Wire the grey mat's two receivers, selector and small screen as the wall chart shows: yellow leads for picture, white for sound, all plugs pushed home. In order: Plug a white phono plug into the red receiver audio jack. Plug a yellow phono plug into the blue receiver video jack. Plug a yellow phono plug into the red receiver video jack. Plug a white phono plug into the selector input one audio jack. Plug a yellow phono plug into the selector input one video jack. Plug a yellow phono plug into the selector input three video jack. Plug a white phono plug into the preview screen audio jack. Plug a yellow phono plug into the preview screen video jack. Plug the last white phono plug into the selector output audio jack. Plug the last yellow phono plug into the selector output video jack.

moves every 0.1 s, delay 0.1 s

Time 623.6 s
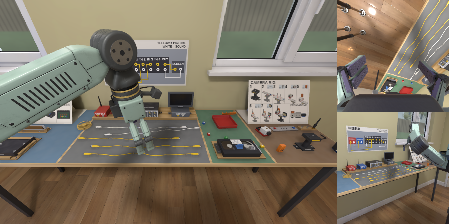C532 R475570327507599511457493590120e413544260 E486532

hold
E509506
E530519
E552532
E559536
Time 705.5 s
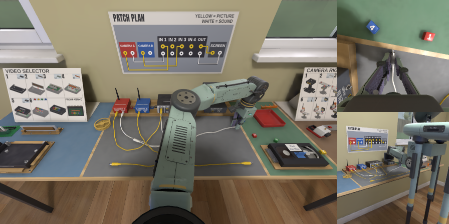C541 R592634375500600500518500402011e510569335 E500541

hold
hold
hold
hold
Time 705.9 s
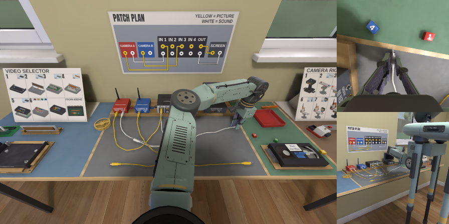C541 R592634375500600500518500402011e510569335 E500541

hold
R500492500
R500484500502499499500
R499477501506495496500
R497476503509491493500
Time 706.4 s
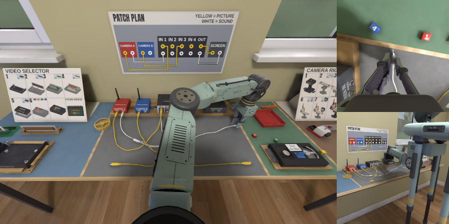C541 R592630375501600502519502402011e510568335 E500541

R496479504510489491500e471483499
R495483504511488490500
R495486503510487489500
R494486504509486489500
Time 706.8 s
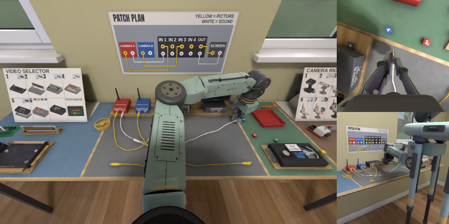C541 R590622376512597519535513407011e499562335 E500541

R494487505508485489500
R493488505506485489500
R492490505505484489500e480493496
R492492505503484490500e483493496
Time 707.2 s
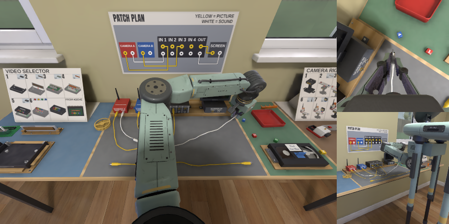C541 R587616378522592532557515419011e488559334 E500541

R491494505501483491500e485495496
R489496506499483491500e488500498
R489498506497482493500e490500498
R489500506495482494500e494501499
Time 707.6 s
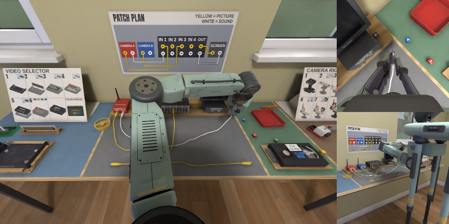C541 R583614381525589539577507436011e481557332 E500541

R490503505493482495500e498502500
R490504506491483497500e501503501
R490505505489483499500e506503502
R491506504488484500500e509504503
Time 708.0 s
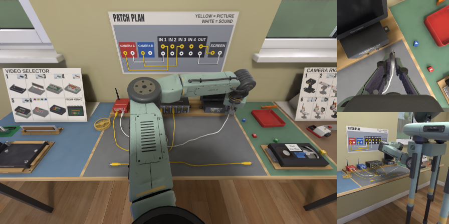C541 R579615383522591536589497454011e480557332 E500541

R493508503488485502500e512504503
R493509502487485503500e516506504
R494509501487486504500e519505504
R494510502487487505500
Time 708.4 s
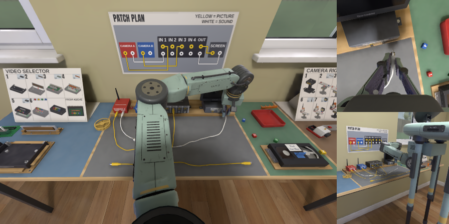C541 R576619384512597521598493479011e485559334 E500541

R495511503487487506500
R496514504487488506500
R497514506491492505500
R498513507496496503500
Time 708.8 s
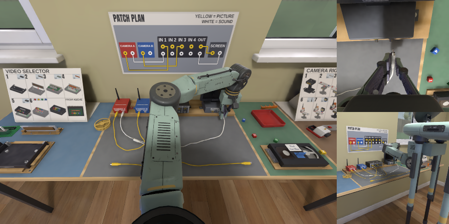C541 R574624385502600504600498498011e494563335 E500541

R499509505
hold
R500500501500500500500
hold
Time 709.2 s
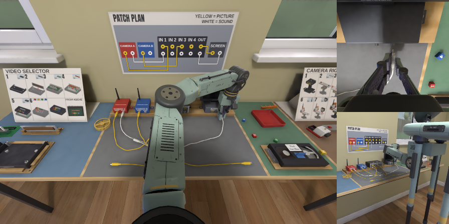C541 R573627387500600503600500500011e498566336 E500541

hold
hold
R500500504
R499500508499499499500
R499500509
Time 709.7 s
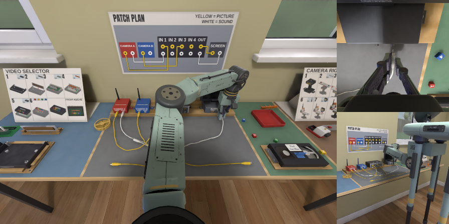C541 R573627388500600502600500500011e499566336 E500541

R499500508
R500500505
hold
hold
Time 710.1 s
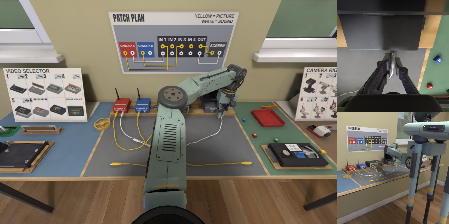C541 R573627391500600501600500500011e500567336 E500541

hold
R500500505501500500500
R500500508
R500500510
R500500510
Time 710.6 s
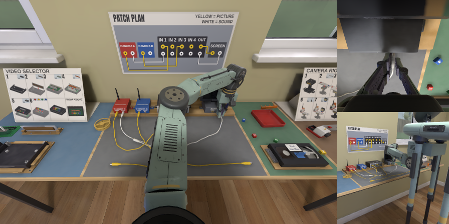C541 R573627392500600500600500500011e502567336 E500541

R500500510
hold
hold
R500500502e496495499
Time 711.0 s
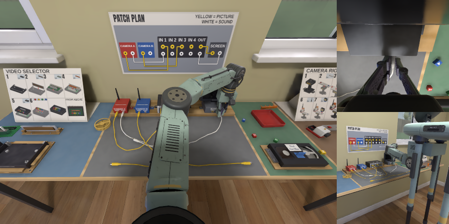C541 R573627393500600500600500500011e503568336 E500541

R500500499
R500500498
hold
hold
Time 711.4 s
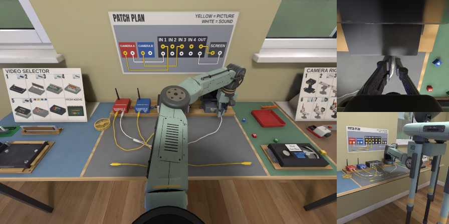C541 R573626393500600501600500500011e502566336 E500541

R500500499500500500511
hold
hold
hold
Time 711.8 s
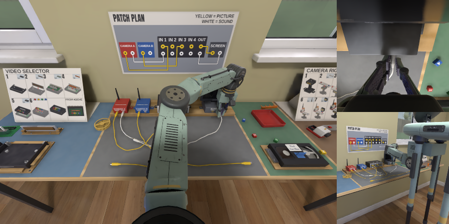C541 R573627393500600502600500500013e502566336 E500541

R500499499
R500493498
R500485497501501500500
R501481493504505498500
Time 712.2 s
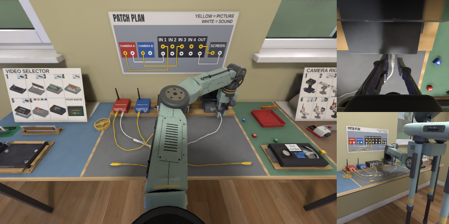C541 R573626392500600502600500500022e501566336 E500541

R502482487508509496505
R502487483511512494500
R503489482512514494507e466487495
R503493481512514495500
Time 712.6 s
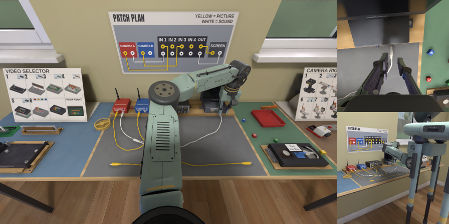C541 R574618387506599512599495489026e492561335 E500541

R504493480511514496500
R504494477511515497500
R504494476511516498504
R504495474510516500500e481491493
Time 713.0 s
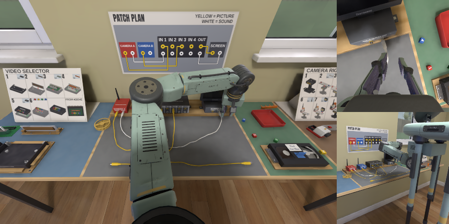C541 R575615379516595527594493467029e480557332 E500541

R504495472509517501500e486491494
R505496468508518502500e488492494
R505498467506518503500e490493495
R505499465505518504500e494493496
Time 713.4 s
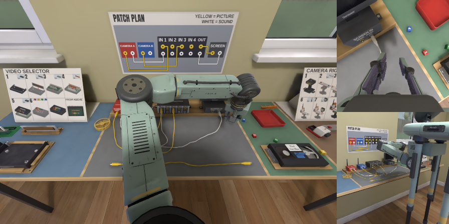C541 R577613367524591535583500445033e474554330 E500541

R505499462503518505500e499495498
R505501464501517506500e502495499
R505502465500518507500
R505503466499518508500e509501503
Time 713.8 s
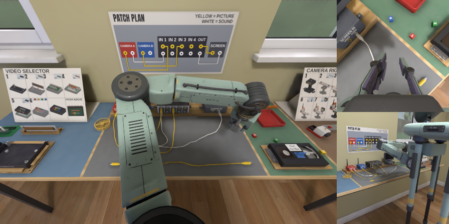C541 R579613352526590534566508426033e473551328 E500541

R504503469498517509500e511512507
R504504472497516510500e514513508
R503506473496516510500e516507506
R503505476495516510500
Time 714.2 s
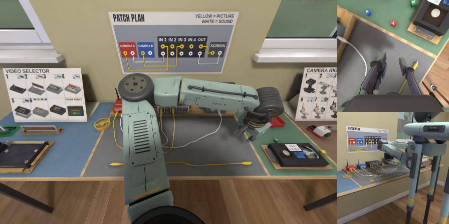C541 R581614339522594526544514411033e477554330 E500541

R502506476493516510500
R502506479493515510500
R502506480492514511500
R502506481492514510500
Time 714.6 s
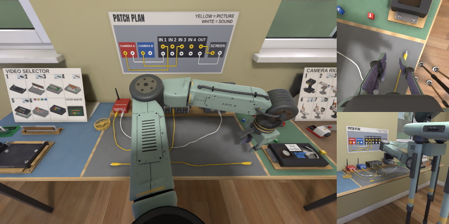C541 R581617329513598514521511403033e484555332 E500541

R502506484492512509500
R501504489494509507500
R501503493496506504500e508501501
R500502496498503502500e504499500
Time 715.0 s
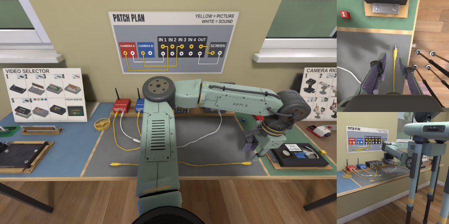C541 R582619323502600502503502400033e492558334 E500541

hold
hold
hold
hold
R500507500499500500496
